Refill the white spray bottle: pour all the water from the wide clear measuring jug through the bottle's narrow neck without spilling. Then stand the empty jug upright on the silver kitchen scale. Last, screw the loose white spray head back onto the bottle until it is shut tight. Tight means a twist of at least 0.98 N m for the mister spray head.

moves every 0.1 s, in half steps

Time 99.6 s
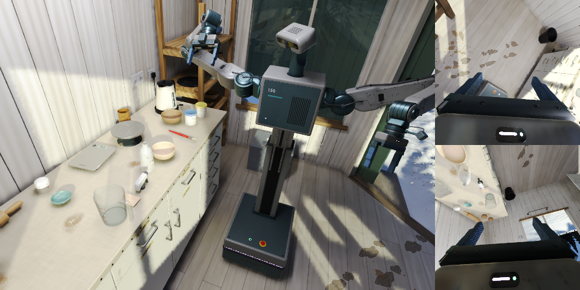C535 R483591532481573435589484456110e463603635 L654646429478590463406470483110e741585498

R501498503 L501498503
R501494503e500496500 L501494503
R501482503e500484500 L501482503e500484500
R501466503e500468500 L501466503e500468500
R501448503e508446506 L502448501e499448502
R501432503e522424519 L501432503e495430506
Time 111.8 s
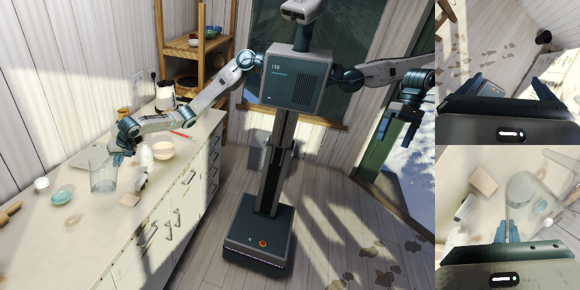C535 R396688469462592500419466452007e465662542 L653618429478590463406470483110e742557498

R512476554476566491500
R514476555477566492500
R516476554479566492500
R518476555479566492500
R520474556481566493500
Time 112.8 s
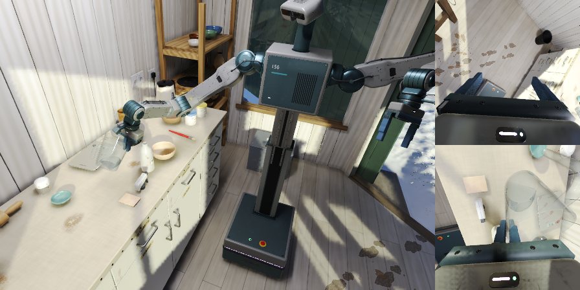C535 R403680490471596504413472540007e457658564 L653618429478590463406470483110e742556498

R523488540482536509500
R523492535482528514500
R523496531482518516500
R528500524481510517500
R527502522480504519500
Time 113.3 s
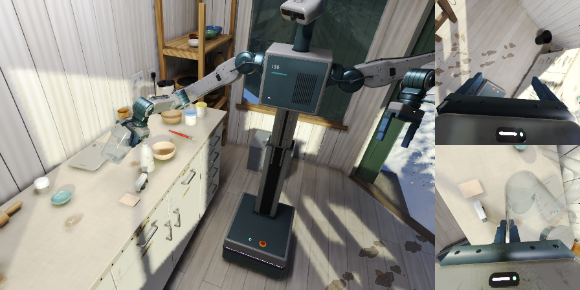C535 R407680496464593499424471559007e455654579 L653618429478590463406470483110e742556498

R526504519480500519500
R520502514486500516500
hold
R507496503496500505500
hold
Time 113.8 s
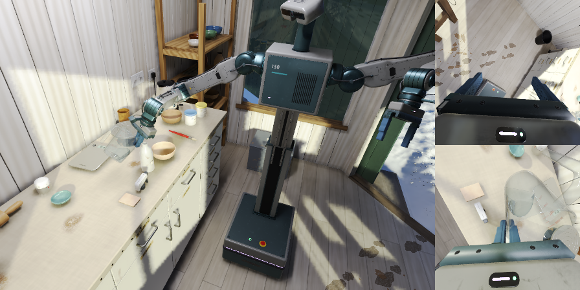C535 R411681498456589491427470562007e454649590 L653618430478590463406470483110e742556498

R502496501
hold
R503496504500500504500
R503496504497500505500
R505496503496500509500
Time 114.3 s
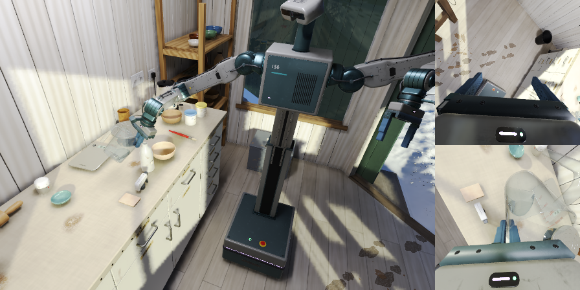C535 R411681498455589491427470562007e454649590 L653618429478590463406470483110e742556498

R505498503492500512500
R505498504491500514500
R505500504491500514500
R506498505491500514500
R507500503491500515500
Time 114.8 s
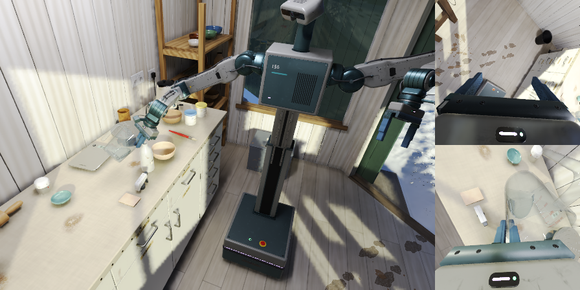C535 R411682498449585487430468563007e454648594 L653618429478590463406470483110e742556498

R507500503491500515500
R505500503490500513500
R505498504490502511500
R503498504493500510500
R503498504494500508500
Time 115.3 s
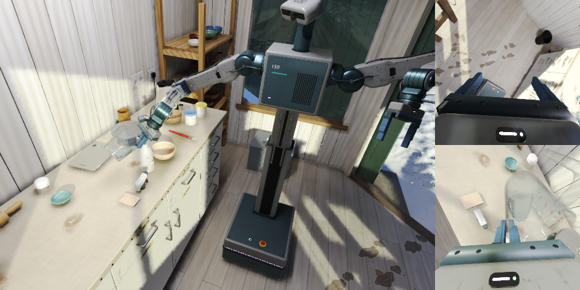C535 R412683499442579482433466566007e454646598 L653618429478590463406470483110e742556498

hold
R503496504497500505500
hold
R503494504498500504500
hold
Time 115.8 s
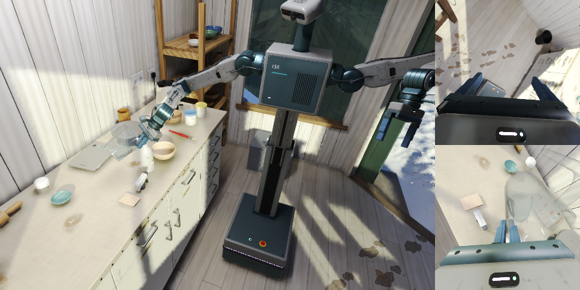C535 R412683499440578480433465566007e455646599 L653618429478590463406470483110e742556498

hold
hold
hold
hold
hold
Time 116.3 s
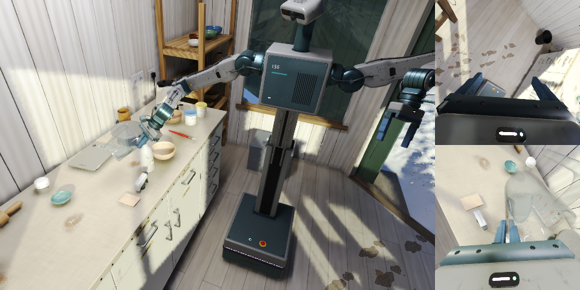C535 R412683499440578480433466566007e454646600 L653618429478590463406470483110e742556498

R502494501
hold
hold
hold
hold
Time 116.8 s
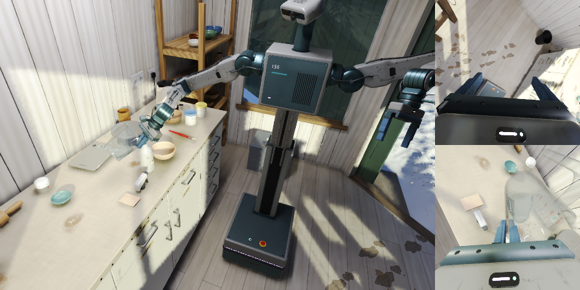C535 R412683499440578480433466566007e454646599 L653618429478590463406470483110e742556498

hold
hold
hold
hold
hold
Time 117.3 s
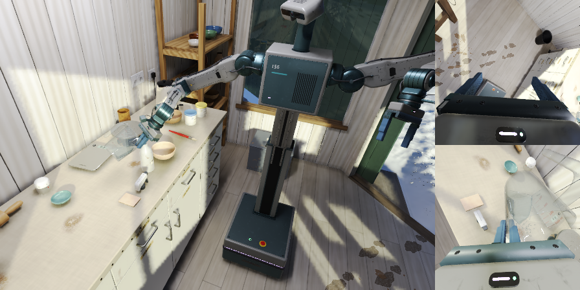C535 R412683499440578480433466566007e454646599 L653618429478590463406470483110e742556498

hold
hold
hold
hold
hold
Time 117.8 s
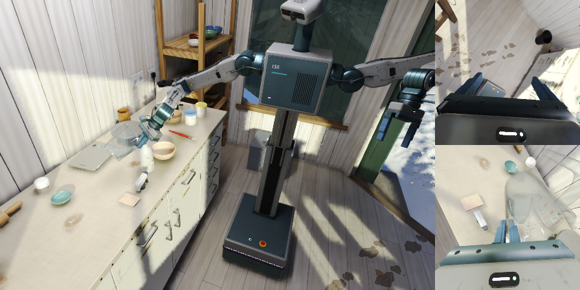C535 R412683499440578480433466566007e454646599 L653618429478590463406470483110e742556498

hold
hold
hold
hold
hold
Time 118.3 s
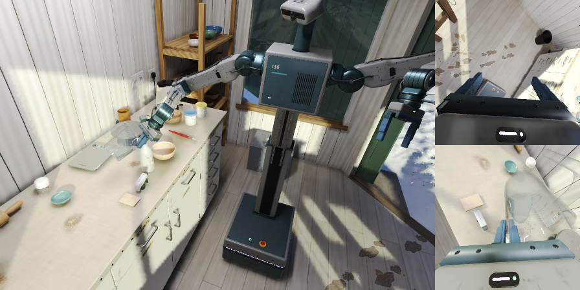C535 R412683499440578480433466566007e454646599 L653618429478590463406470483110e742556498

hold
hold
hold
hold
hold
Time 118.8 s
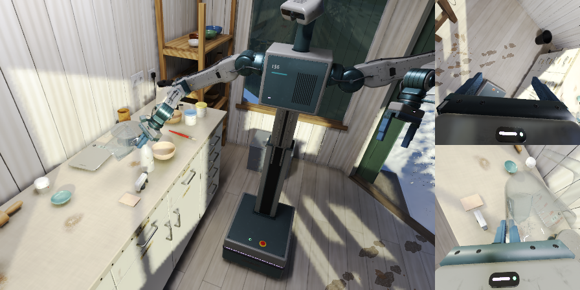C535 R412683499440578480433466566007e454646599 L653618429478590463406470483110e742556498

hold
hold
hold
hold
hold
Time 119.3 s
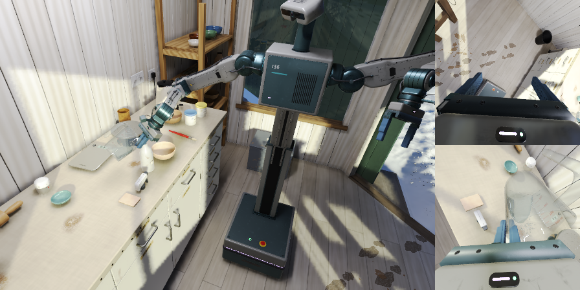C535 R412683499440578480433466566007e454646599 L653618429478590463406470483110e742556498

hold
hold
hold
hold
hold
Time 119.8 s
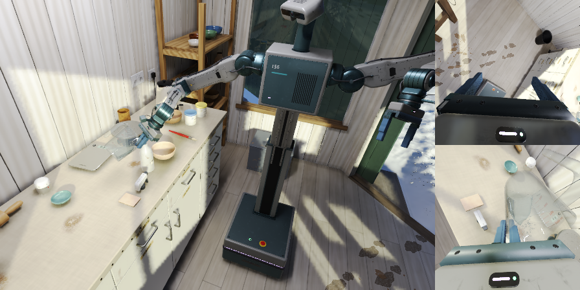C535 R412683499440578480433466566007e454646599 L653618429478590463406470483110e742556498

hold
hold
hold
hold
hold
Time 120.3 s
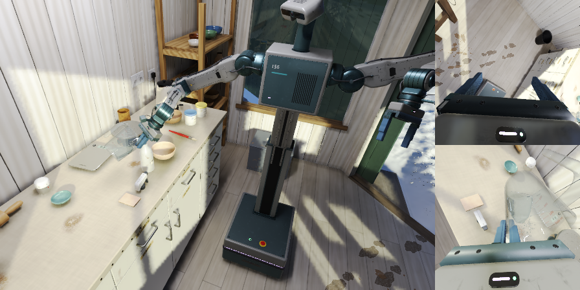C535 R412683499440578480433466566007e454646599 L653618429478590463406470483110e742556498

hold
hold
hold
hold
hold
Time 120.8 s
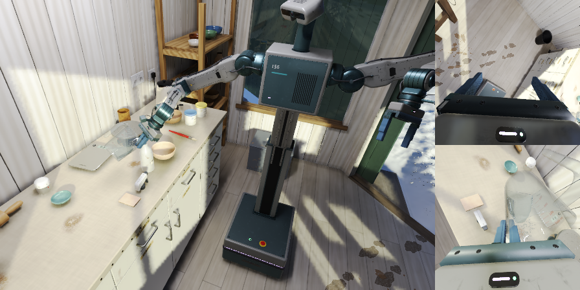C535 R412683499440578480433466566007e454646599 L653618429478590463406470483110e742556498

hold
hold
hold
hold
hold
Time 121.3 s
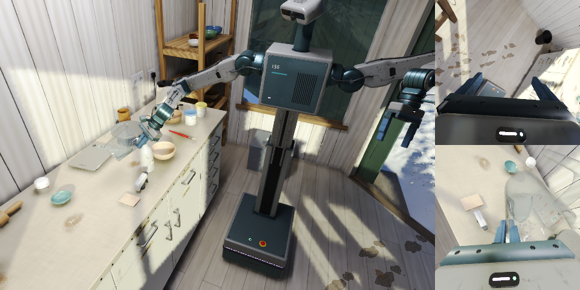C535 R412683499440578480433466566007e454646599 L653618429478590463406470483110e742556498

hold
hold
hold
hold
hold
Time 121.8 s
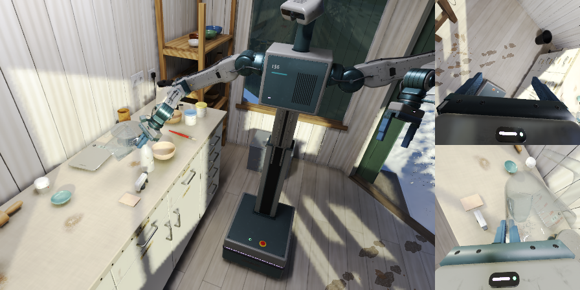C535 R412683499440578480433466566007e454646599 L653618429478590463406470483110e742556498

hold
hold
hold
hold
hold
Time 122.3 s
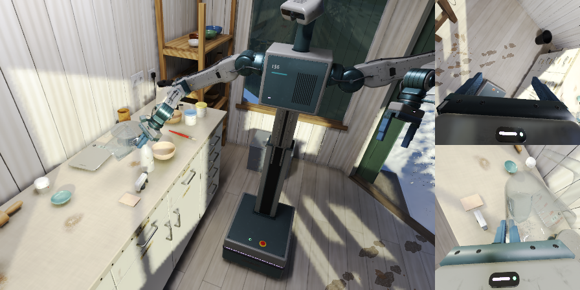C535 R412683499440578480433466566007e454646599 L653618429478590463406470483110e742556498

hold
hold
hold
hold
hold
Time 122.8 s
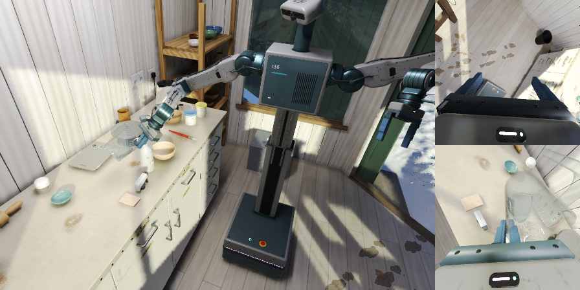C535 R412683499440578480433466566007e454646599 L653618429478590463406470483110e742556498

hold
hold
hold
hold
hold
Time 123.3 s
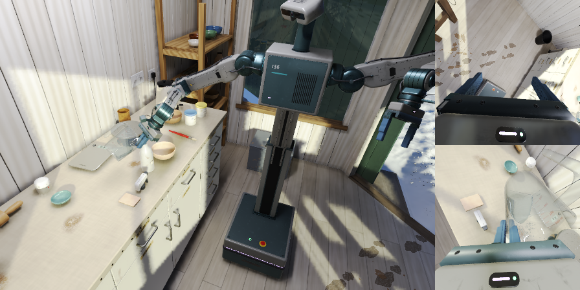C535 R412683499440578480433466566007e454646599 L653618429478590463406470483110e742556498

hold
hold
hold
hold
hold
